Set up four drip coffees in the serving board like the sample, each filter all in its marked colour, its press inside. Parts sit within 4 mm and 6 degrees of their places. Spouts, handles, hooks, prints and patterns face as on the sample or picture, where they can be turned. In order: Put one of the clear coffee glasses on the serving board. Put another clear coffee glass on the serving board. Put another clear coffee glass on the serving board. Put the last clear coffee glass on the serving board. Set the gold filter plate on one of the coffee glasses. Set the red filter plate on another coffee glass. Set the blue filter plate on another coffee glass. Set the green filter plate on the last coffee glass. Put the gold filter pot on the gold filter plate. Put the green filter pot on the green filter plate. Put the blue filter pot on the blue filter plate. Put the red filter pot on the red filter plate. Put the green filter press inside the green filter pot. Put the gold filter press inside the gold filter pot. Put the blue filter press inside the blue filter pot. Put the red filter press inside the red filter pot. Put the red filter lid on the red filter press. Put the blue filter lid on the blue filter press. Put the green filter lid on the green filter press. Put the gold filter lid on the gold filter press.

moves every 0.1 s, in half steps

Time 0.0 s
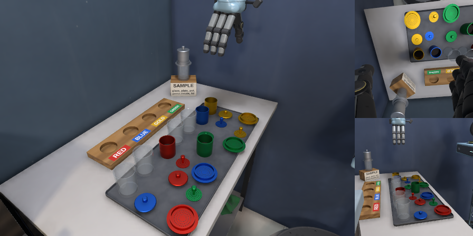C533 R546556460500600499434500425152t500408676i530590678m500590678r470590678e618420398

hold
R493492493500504500500t500503500i500497500m500497500r500497500
R481482482500510500500t500507500i500493500m500493500r500493500
R461480462500520500500t500510500i500490500m500490500r500490500
R441488443500528500500t500510499i500490499m500490499r500490499
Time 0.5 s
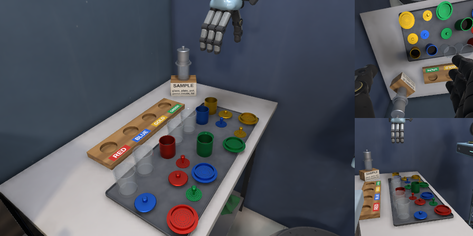C533 R541553455500600499427500432141t500416677i530581679m500581679r470581679e617420396

R427498429500532500500t500509499i500490499m500490499r500490499
R419504420500534500500t500507500i500490500m500490500r500490500
R416512417499536501500t500507500i500490500m500490500r500490500
R414518419499536501500t500507500i500490500m500490500r500490500
R417528422499538501500t500507500i500489500m500489500r500489500
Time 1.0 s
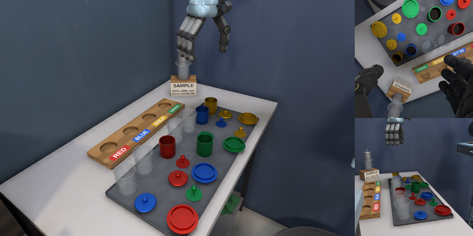C533 R521556436500600499410500457113t500428676i530565678m500565678r470565678e607421392

R420536422500538500500t500508499i500489500m500489500r500489500
R424548423500536500500t500508499i500495500m500495500r500495500
R426560427500536503500t500509500i500495500m500495500r500495500
R434574438500536503500t500509500
R444586445500538503500t500500501i500498500m500498500r500498500
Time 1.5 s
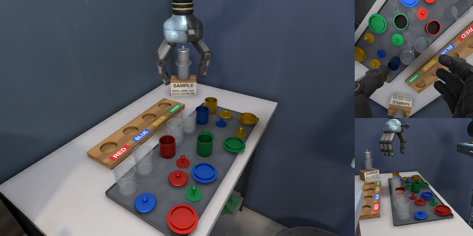C533 R503570418500600500401500488093t500439676i530555678m500555678r470555678e591427390

R456598457499538501500t500508500i500493500m500493500r500493500
R466608466499536501500t500501500i500499500m500499500r500499500
R480608480500534503500t500505499
R490604490501530501500t500505500i500499500m500499500r500499500
R497588494501522501500t500502500i500501500m500501500r500501500
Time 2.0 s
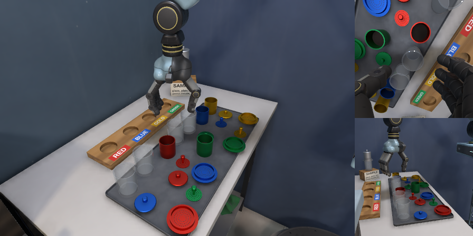C533 R497596411500600500402500518085t500444676i530553678m500553678r470553678e572438391

R500568500
R501540501
R501516501
R500502500
R500500500
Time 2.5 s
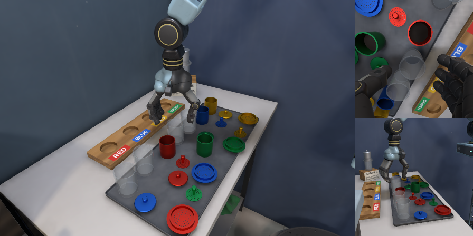C533 R497603411500600500402500520086t500444676i530554678m500554678r470554678e566443392

hold
R501506501t500502500i500498500m500498500r500498500
R504528501t500505500i500494500m500494500r500494500
R506548503t500509500i500491500m500491500r500491500
R504552501t500511500i500489500m500489500r500489500
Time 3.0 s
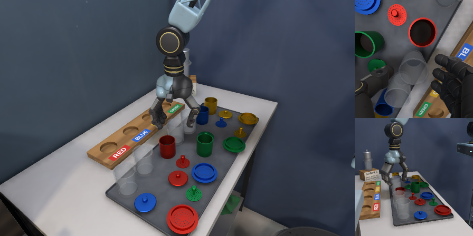C533 R497608412500600500402500520077t500448676i530549678m500549678r470549678e564446394

R501538501t500512500i500489500m500489500r500489500
R501520499t500507500i500495500m500495500r500495500
Rt500504499i500498500m500498500r500498500
Rt500509498i500495499m500495499r500495499
Rt500514497i500492499m500492499r500492499
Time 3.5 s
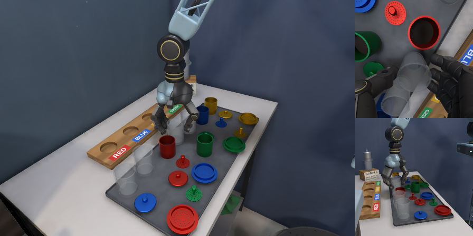C533 R498614412500600500402500520056t500460675i530537678m500540678r470537678e561449395

Rm500492499
R500494500t500512497i500494499m500489498r500494499
R496476501500498500500t500509498m500487498
R486456503500494500500t500507499i500498500m500489499r500498500
R458444512500490500500t500505500i500500501m500490499r500500501
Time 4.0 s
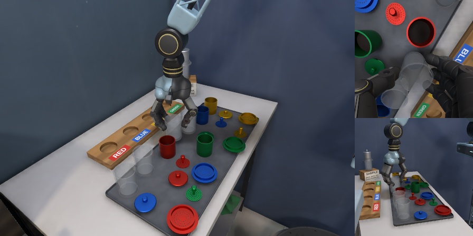C533 R496608412499600500402499517055t500463675i530530677m500541679r470531677e563447394

R429446518500486500500t500503500i500502501r500502501
R401462524500484500500t500502500m500491499
R389478525500482500500t500502500i500502500m500493499r500502500
R383490525500482500500t500501500i500502500r500502500
R386498528500484500500i500502500m500494499r500502500
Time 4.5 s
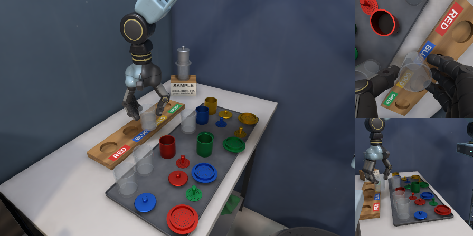C533 R470601418500600500400500503056t500461676i530533678m500540679r470533678e557454397

R397504525500486500500
R415508521500486503500m500493498
R442514513500490503500t500504499m500493499
R468516507500494503500r500499500
R487512504t500505499i500499500
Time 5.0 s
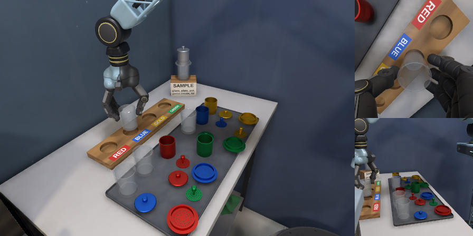C533 R454604422500600499400500494055t500461676i530534678m500540679r470534678e547469400

R497504500501498501500t500505499m500493499
R500498500
hold
hold
R503504500499500501500t500504499
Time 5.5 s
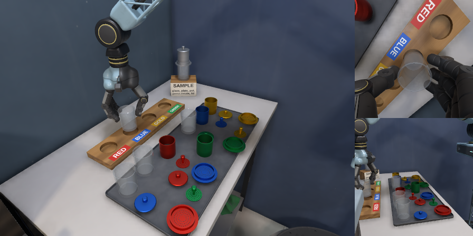C533 R454605422500600499400500494055t500461676i530533678m500540679r470533678e547469400

R504510501499500504500m500494499
R506518503
R504526501m500493499
R501528499
R500526500
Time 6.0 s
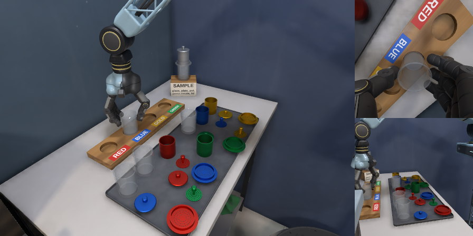C533 R454610422498600499400498494055t500461676i530533678m500540679r470533678e546471402

R499516501
R501506501
hold
hold
hold
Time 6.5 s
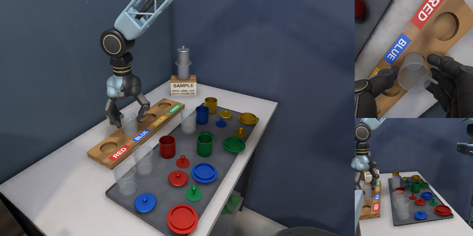C533 R454612422498600499400498494055t500461676i530533678m500540679r470533678e545472402

R500500500t500503500m500495499
R500502500t500501500m500499500
Rt500499500m500501500
Ri500501500r500501500
Rt500499500i500502500m500501500r500502500
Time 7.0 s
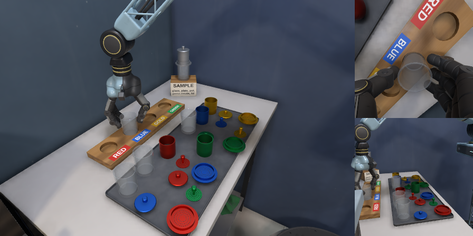C533 R454612422498600499400498494058t500460676i530534678m500541679r470533678e545472402

R501496499t500498500m500501500
R501480499t500496500i500504500m500503500r500504500
R501460490t500493500i500510500m500506500r500510500
R505442469t500490500i500513500m500509499r500513500
R508438441t500489500i500513500m500510499r500513500
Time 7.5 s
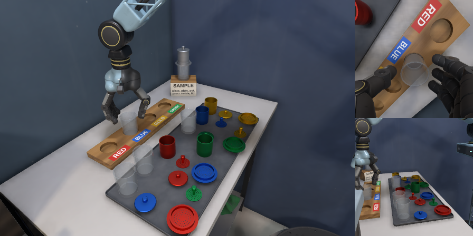C533 R455604418498600499400498494073t500452676i530545678m500549678r470545678e548468400

R510448412t500490500i500511501m500509500r500511501
R513466395i500507500m500505500r500507500
R514484388500500497500m500501500
R514492385
R516496384
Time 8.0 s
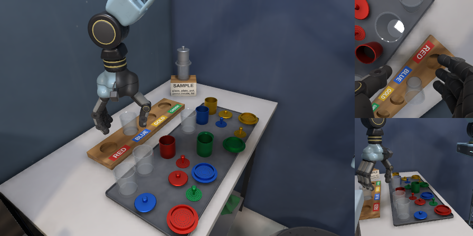C533 R458598392499600499400499494086t500444676i530554678m500554678r470554678e550457386

R516500384
R516500384
R514502385
R513506392
R513514407500500497500
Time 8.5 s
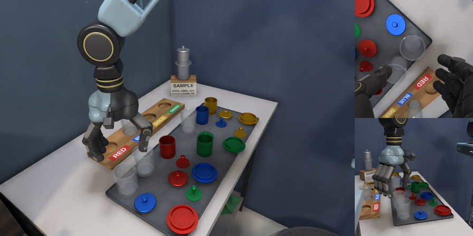C533 R462598364499600500400499494087t500444676i530554678m500554678r470554678e550452372

R509524433
R505530460
R503522483
R503508494499500501500
hold
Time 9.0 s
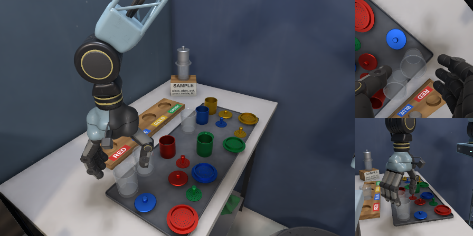C533 R463603356500600500400500494087t500444676i530554678m500554678r470554678e547454366

hold
hold
R500526503t500504500i500496500m500496500r500496500
R500550503t500507500i500493500m500493500r500493500
R500560503t500510500i500490500m500490500r500490500
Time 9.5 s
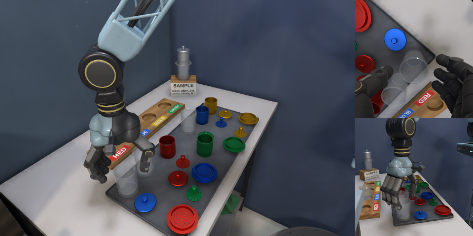C533 R463609357500600499400500494078t500448676i530549678m500549678r470549678e545457367

R499542501t500511500i500489500m500489500r500489500
R503522500t500512500i500488500m500489500r500488500
Rt500502500i500499500m500499500r500499500
Rt500506499i500497500m500497500r500497500
Rt500502500i500498500m500497500r500498500
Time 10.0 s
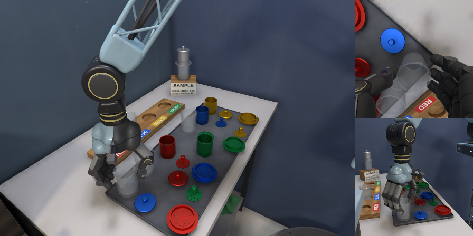C533 R463614357500600499400499494058t500459676i530539678m500540678r470539678e543460367

Rt500505500i500495500m500495500r500495500
R500496500i500499500m500499500r500499500
R500480500t500509498i500498499m500497499r500498499
R500458500t500512497i500496499m500494498r500496499
R501430501t500509497i500497499r500497499
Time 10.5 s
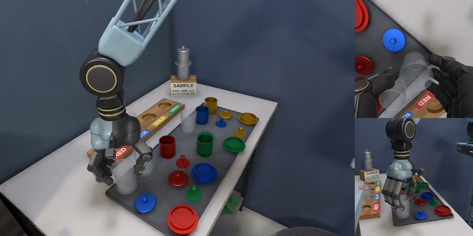C533 R463608357499600499400499494054t500464675i530535677m500541678r470535677e544458367

R500412503t500509499i500496500m500489499r500496500
R496398507t500506499
R489400520t500505499i500499500m500490499r500499500
R472426548t500503500m500491499
R456460580t500502500i500502501m500492499r500502501
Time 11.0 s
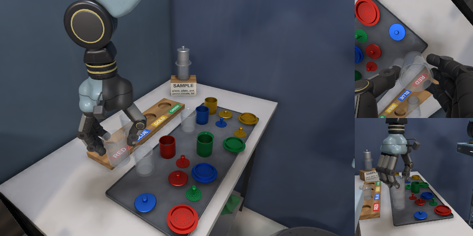C533 R461588361499600499400499494054t500464675i530532677m500541679r470532677e553448368

R444490597t500501500m500493499
R444502600i500502501m500494499r500502501
R446510595t500501500i500502500r500502500
R444518594m500495499
R447536591
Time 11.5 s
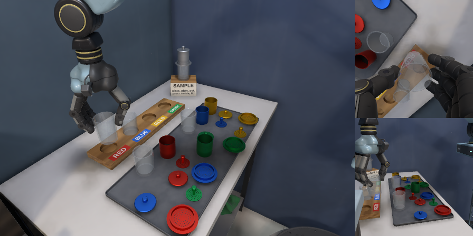C533 R447588385500600499400500494055t500461676i530535678m500540679r470535678e546459380

R453548582m500494499
R467560563t500503499
R478562540501500501500t500504499i500499500r500499500
R490552518m500494499
R496536507
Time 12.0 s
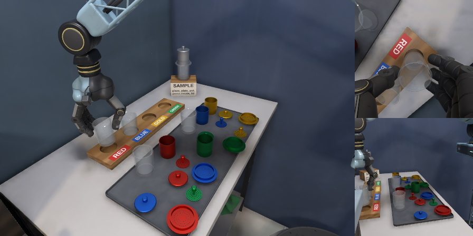C533 R439603399500600499400500494055t500461676i530535678m500540678r470535678e538474387

R499516501
R500506500
hold
hold
hold
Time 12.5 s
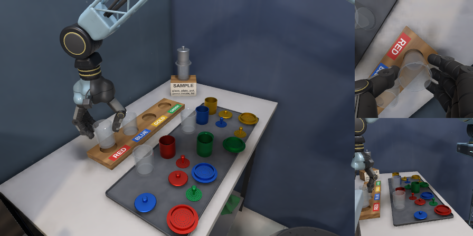C533 R439605399500600499400500494055t500461676i530535678m500540678r470534678e537475387

hold
R503506500501500501500
R504514499500500503500t500503499
R504522499m500495499
R503526500
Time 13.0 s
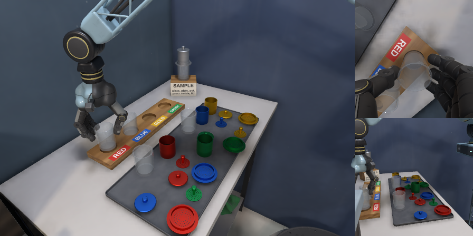C533 R439608399498600499400498494055t500461676i530535678m500540678r470534678e537476387

R501526501
R500522500t500504499m500494499
Rt500505499
R500504500m500493499
hold
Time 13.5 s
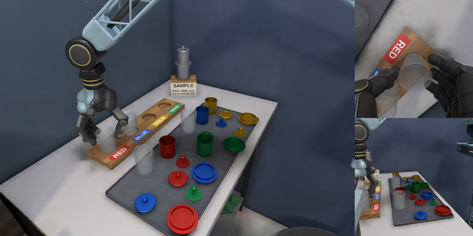C533 R439612399498600499400498494055t500462676i530535678m500540678r470534678e536478387

hold
R500500500t500502500m500497500
Rt500501500m500501500
Rt500499500i500501500r500501500
Rm500501500
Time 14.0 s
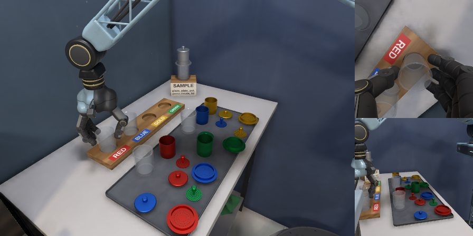C533 R439612399498600499400498494057t500461676i530535678m500541679r470535678e536478387

Rt500499500i500502500m500501500r500502500
R501498501t500498500i500502500r500502500
R503482500t500494500i500506500m500505500r500506500
R504460499t500491500i500510500m500508500r500510500
R511434491t500489500i500512500m500510499r500512500
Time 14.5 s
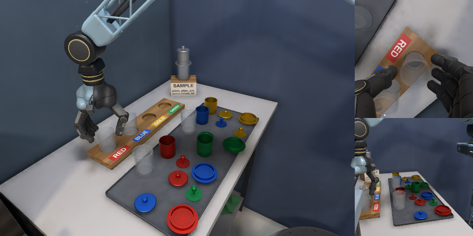C533 R440607398498600499400498494069t500454676i530543678m500547679r470543678e537476387

R524420484t500489500i500513500m500511499r500513500
R545422468t500491500m500507500
R565434457m500503500
R581454445500500497500t500497500m500499500
R589474441
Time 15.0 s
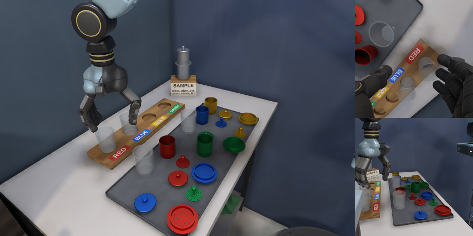C533 R454591389498600500400498494087t500444676i530553678m500555678r470553678e548457383

R590496437
R587512440
R574534450e521476487
R558552461e503496494
R534556477e487512499
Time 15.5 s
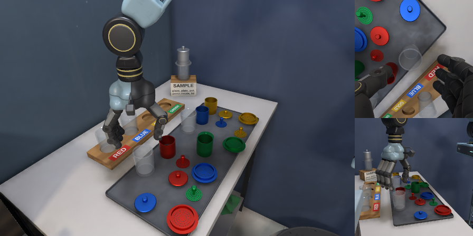C533 R472598376499600500400499494086t500444676i530553678m500554678r470553678e556447377

R515546490e482516499
R504526499499500499500
hold
R500502500
hold
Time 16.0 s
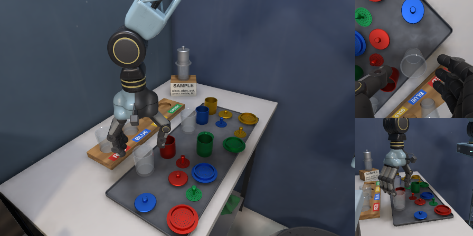C533 R473603376499600499400499494086t500444676i530553678m500554678r470553678e554450377

hold
R500526500t500503500i500496500m500496500r500496500
R500550500t500507500i500493500m500493500r500493500
R500558500t500510500i500490500m500490500r500490500
R500542500t500512500i500489500m500489500r500489500
